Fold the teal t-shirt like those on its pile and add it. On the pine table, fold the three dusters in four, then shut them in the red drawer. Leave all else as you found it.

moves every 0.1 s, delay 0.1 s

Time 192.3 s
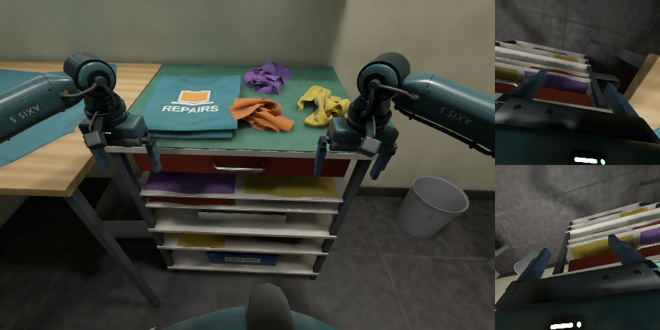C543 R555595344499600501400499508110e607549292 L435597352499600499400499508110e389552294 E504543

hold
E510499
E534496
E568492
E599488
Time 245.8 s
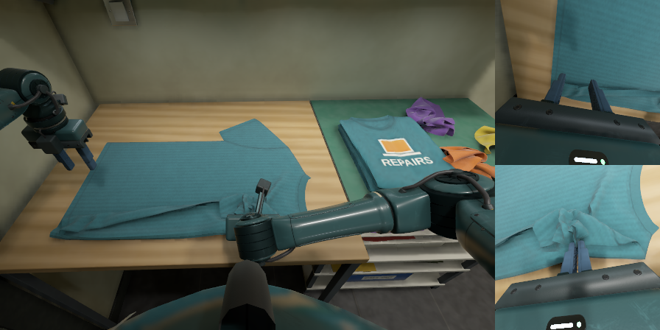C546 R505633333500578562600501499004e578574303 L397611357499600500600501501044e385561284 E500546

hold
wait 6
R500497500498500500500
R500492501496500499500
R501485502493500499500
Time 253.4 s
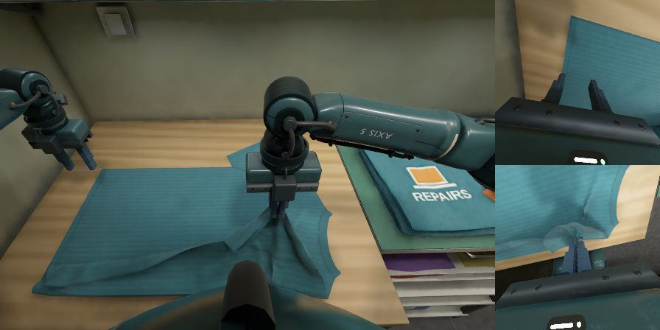C546 R516598316501600491600499500004e587554307 L397611357499600500600501501044e385561284 E500546

R501514516491500500500
R500515515491500500500
R500515514492500500500
R501515514493500500500
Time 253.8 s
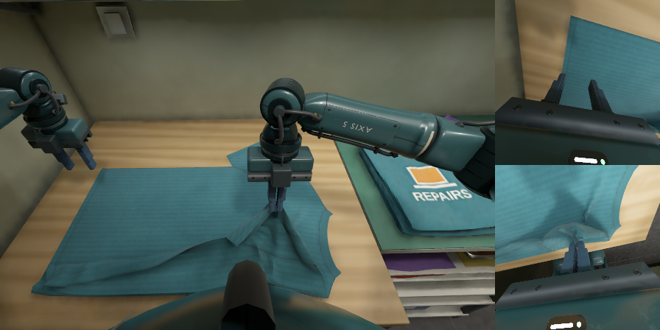C546 R516604323500597477600500499004e585557307 L397610357499600500600501501044e385560284 E500546

R501516513493500500500
R500516513493500500500
R500516514493500500500
R500517513494500500500
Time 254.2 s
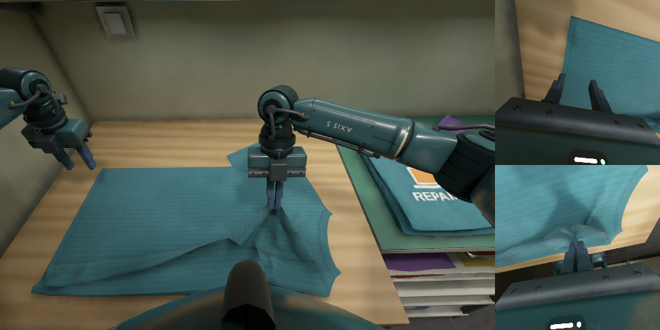C546 R516611329500594466600500500004e579560308 L397610357499600500600501501044e385560284 E500546

R500518512494501500500
R500518512494501500500
R500518512494500500500
R500518510494500500500
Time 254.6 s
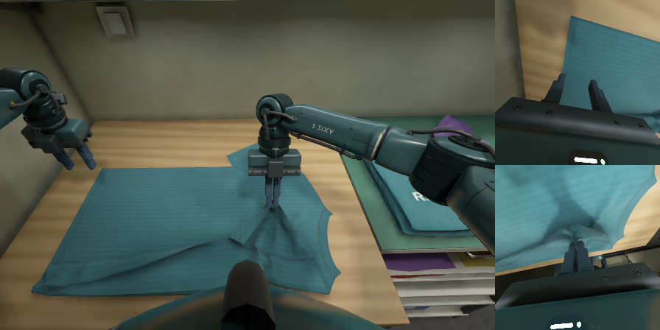C546 R517619334499590456600500499004e572563309 L397610357499600500600501501044e385560284 E500546

R500519509495500500500
R500520508496500500500
R500521508496500500500
R500520507497500500500
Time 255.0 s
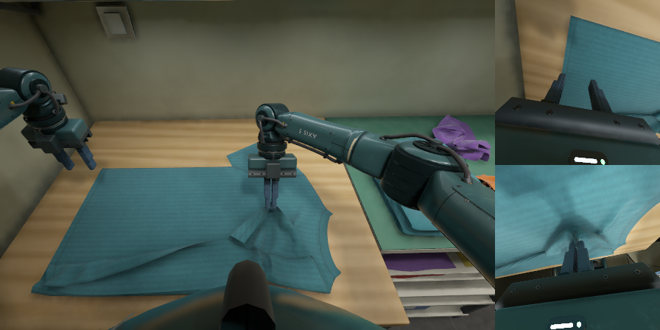C546 R517628338499585448600500499004e562565310 L397610357499600500600501501044e385560284 E500546

R500515504498500500500
R500509502499500500500
hold
hold
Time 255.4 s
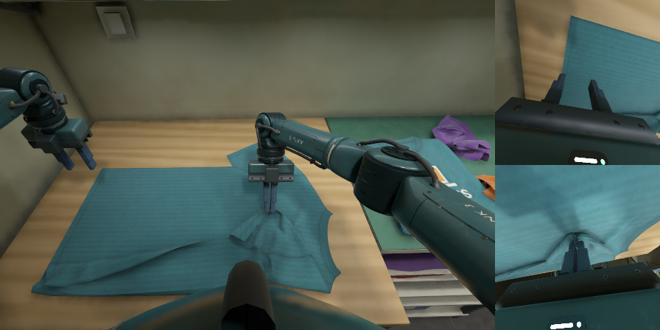C546 R517635340499583444600500499004e552567309 L397610357499600500600501501044e385560284 E500546

hold
R500501502499500500500
R500502504
R500502505498500500500
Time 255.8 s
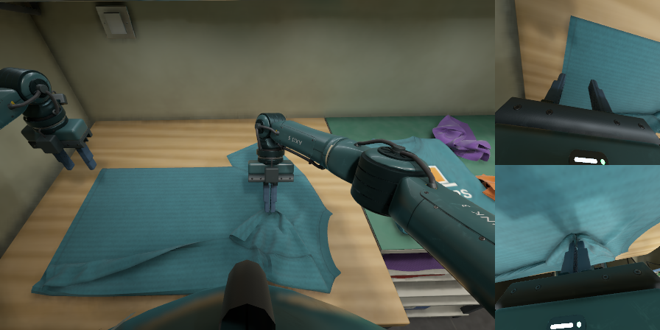C546 R517635341499583444600500499004e551567309 L397610357499600500600501501044e385560284 E500546

R501501503497500500510e461494494
R501501501499500500508e472497496
Re491499499
R500501500
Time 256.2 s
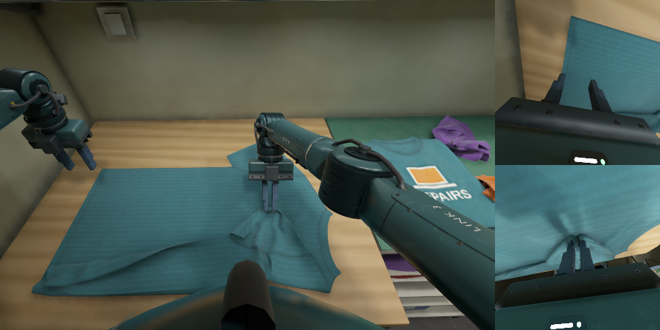C546 R517636342499581441600501499012e539565307 L397611357499600500600501501044e385561284 E500546

R500500500500500499510
R500500500
hold
hold
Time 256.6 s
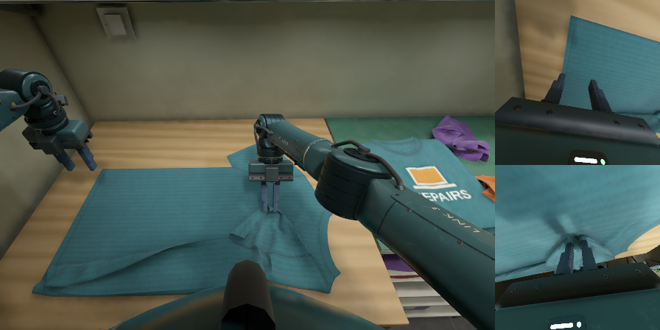C546 R517637342499581441600500499021e538565307 L397611357499600500600501501044e385561284 E500546

R500500501500499500507e505500501
R500500502502499500500e519503505 L500500500500497500500
R500499503504500500500 L500500501500492500497
R500494506508501501500 L501500501500488500500
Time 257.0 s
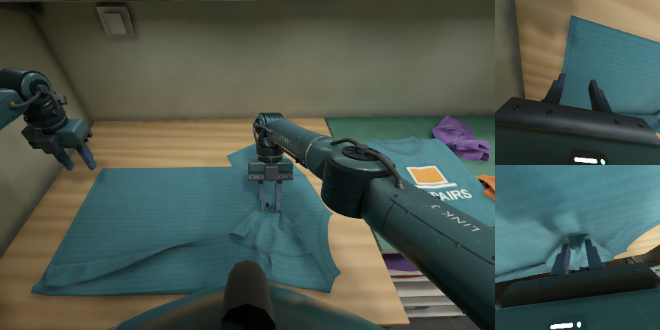C546 R517636342500582442600499500029e541565308 L397610357499600500600501503044e385561284 E500546

R501490508510500500503 L502501502500485500500
R502485510511500500500 L502502503500483500500
R502483512511500500500 L502502503500483500497
R502483513512500501500 L502502503501483500500
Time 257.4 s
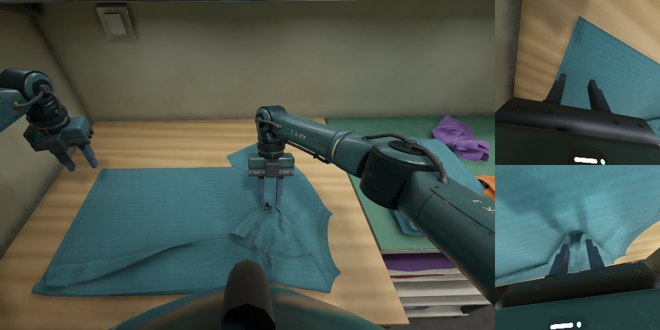C546 R517632345500589455600500500032e557564310 L398611358499600500597501525041e386561285 E500546

R501486513512500501500 L502503503501484501500
R501488514512500500500 L501503503501484503500
R501490515513500500500 L500503503502484505497
R502491516514500500500 L500503502502484506500
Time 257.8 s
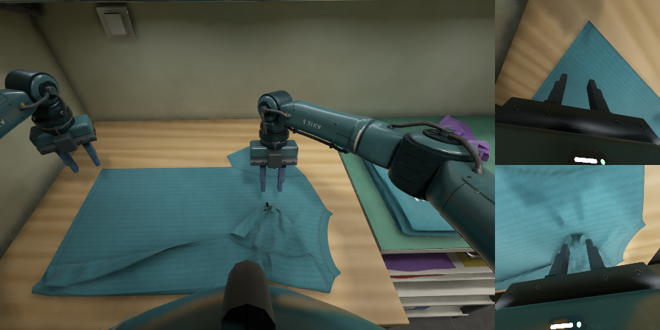C546 R518625352500596472600500499032e566560311 L398612360497600501587502549038e387562286 E500546

R502491516514500500500 L501503502502485506500
R501491517514500500500 L501504502502485506500
R501491518514500500500 L500504502502484505497
R501491518514500500500 L500504502502484505500
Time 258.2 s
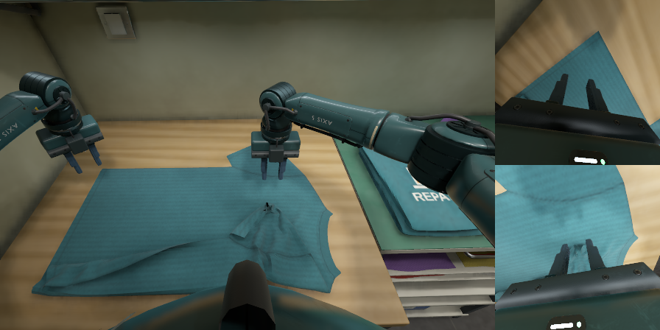C546 R519621359500600494600500499032e572557311 L399614361488599502572508569035e389563286 E500546

R502492519514500500500 L500504502502484506500
R502493520513500500500 L501504501502485506500
R501493520513500500500 L501504501502485505500
R500495515510500500500 L500504501502489504500
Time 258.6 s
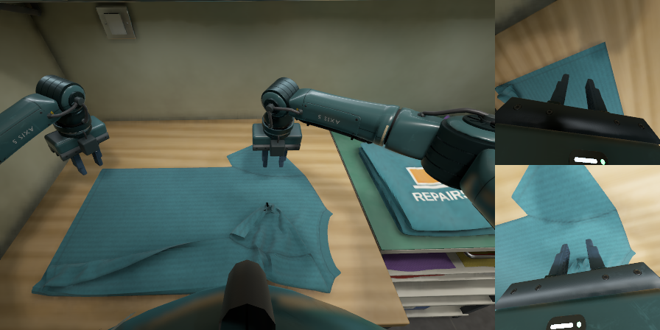C546 R520617367500599515600500499032e575555311 L399615361479598501553510584032e391565288 E500546

R501497509506500500500 L500503501501493503500
hold
R500500501501500500500
R500500500
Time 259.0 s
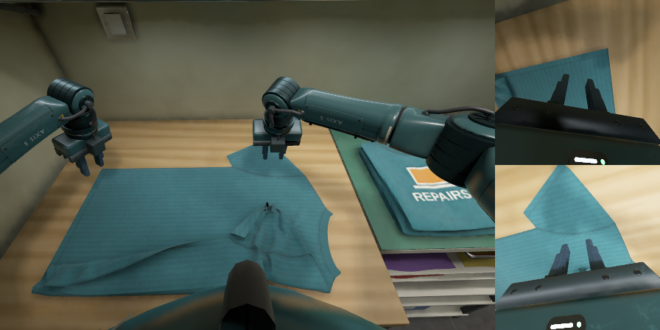C546 R520616372501597525600500499032e576554311 L399617362474597500541511590032e393566289 E500546

hold
hold
hold
L500499499
hold
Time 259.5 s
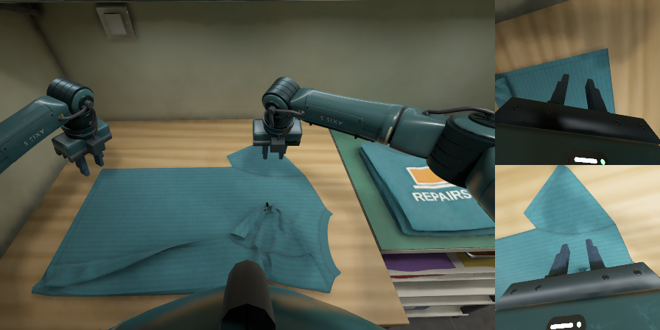C546 R520616372501597525600500499032e576554311 L399616362474597500542511590032e393566289 E500546

hold
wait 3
Re501503500 L501499500e500504501
Re502505501 Le499507501
R500499500e502506501 Le499508501
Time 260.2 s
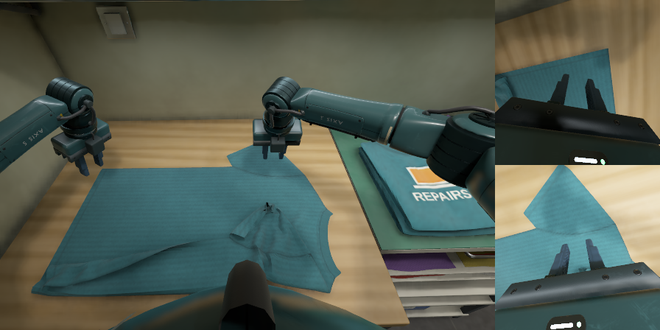C546 R520615372501597525600500499032e576554311 L399615361474597500542511590032e392565289 E500546

Re502507501 Le499508501
Re502508501 Le499509502
Re502509501 Le499511502
Re502509501 Le499512502
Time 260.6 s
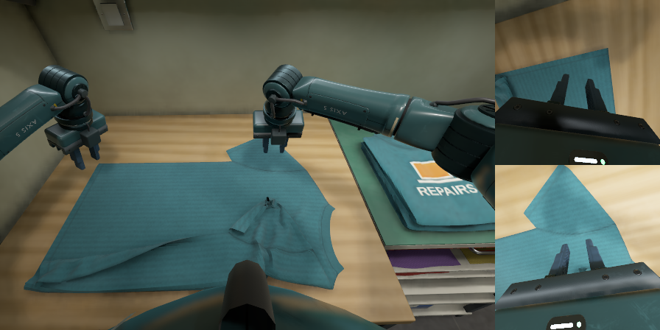C546 R520609372500597526600500499032e577551311 L399609361474597500542511590032e392563290 E500546

Re501510501 L499499500e499512502
Re501510501 Le499512502
Re501510501 Le500512503
Re501510501 Le500512503
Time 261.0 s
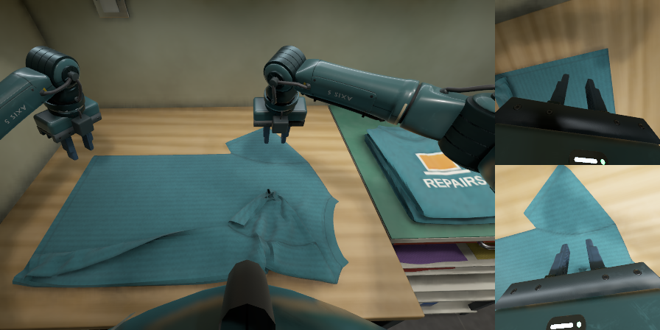C546 R520600372500597526600500499032e577547312 L399601361474597500542511590032e391560291 E500546

Re500510501 Le500512503
Re500510501 L500500500e500512503
Re500511501 Le501512504
Re499511500 Le501511504
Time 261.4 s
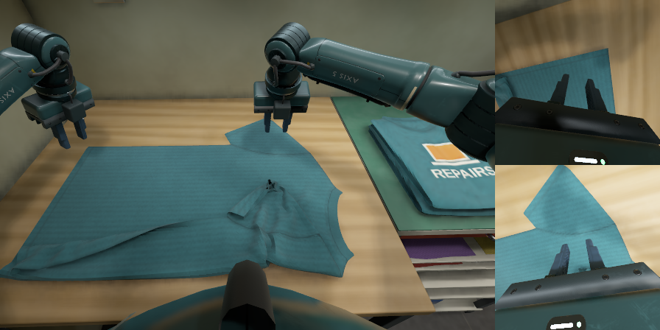C546 R520591372500597526600500499032e578542312 L399592361474597500542511590032e391557292 E500546

Re499509500 Le501510503
R500501500e500507500 Le501508503
Re500506500 L500501500e501507502
Re500505500 Le501505502
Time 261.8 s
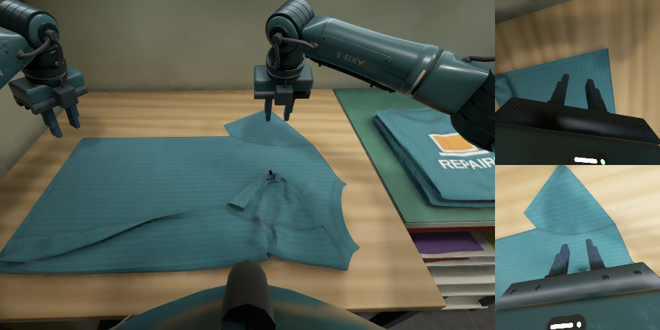C546 R520583372500597526600500499032e577539312 L399584361474597500542511590032e391553293 E500546

Re500503500 Le500503501
hold
hold
hold
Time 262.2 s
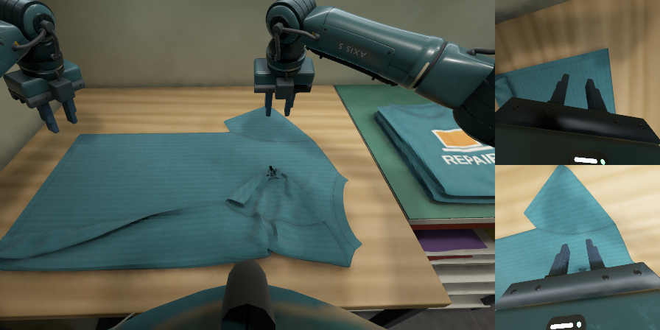C546 R520580372500597526600500499032e577537312 L399581361474597500542511590032e392552293 E500546

R499504508501500500500 L498503503500498500500
R498507518503500500500 L496506508501496501500
R497511532507500500500 L493511514502493502500e504495504
R495514544510500500500 L490515518503490502500
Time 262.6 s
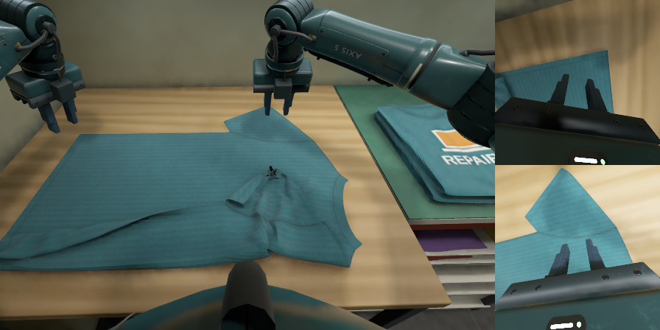C546 R519582376501596527600500499032e575538313 L398582363474596500539510592032e393552294 E500546

R495515547511500500500 L489516519504488502500
R495515544511500500500 L490516517504488502500
R496514539511500500500 L491514515504488503500
R496513535511499500500 L492514514504488503500
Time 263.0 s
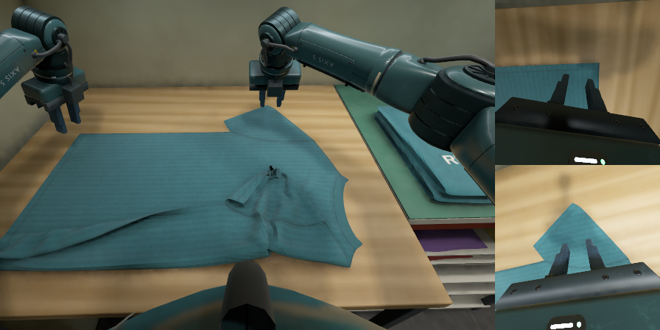C546 R518589395501591541600500499032e563541314 L394589371471596500522507597032e397551298 E500546

R497513529511499500500 L494515511504488503500
R498513524511500501500 L494514509504489502500
R498512517509500501500 L496513506503492502500
R499513511506500500500 L497513504502495501500
